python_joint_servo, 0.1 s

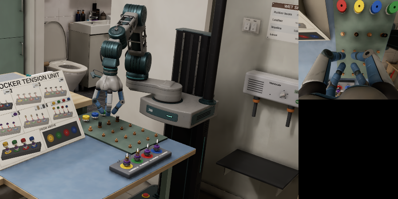R joints 70 -90 17 104 0 59 -115, 472 -32 119, 1 0 -100, -70 72 0, 29, tips 0 -24 157, 24 0 158, 0 24 157, -24 0 158. Torso joints 586. Base. Camera 1753 1059 722, -78 -54 -31, -59 80 9
arm.servo_j([1.226, -1.563, 0.298, 1.816, 0.002, 1.022, -2.008])
arm.gripper.move(0.029)
arm.move_thumb(0.000, -0.024, 0.157)
arm.move_index(0.024, 0.000, 0.158)
arm.move_middle(0.000, 0.024, 0.157)
arm.move_ring(-0.024, 0.000, 0.158)
torso.move(0.586)
base.move(0.000, 0.000, 0.000)

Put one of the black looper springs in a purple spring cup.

arm.servo_j([1.313, -1.555, 0.259, 1.910, 0.005, 0.972, -2.105])
arm.move_index(0.025, 0.000, 0.158)
arm.move_ring(-0.025, 0.000, 0.158)
